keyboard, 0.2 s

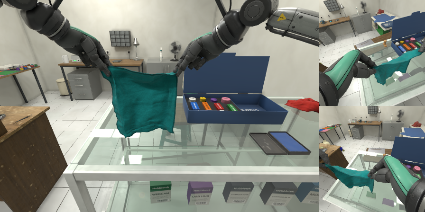R 53 104 431, -64 77 0, 0 0 100, 0, tips 7 45 124, 18 44 123, 6 46 63, -10 43 56, -22 42 51. L -153 104 425, 47 88 0, 0 0 -100, 0, tips 15 -40 125, 24 -50 125, 7 -50 126, -10 -43 56, -22 -42 51. Base. Head 0 23. Camera 368, 0 46 89, 100 0 0

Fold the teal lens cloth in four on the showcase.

R> a3 f12 w4 l2 L> a4 f13 w4 j4
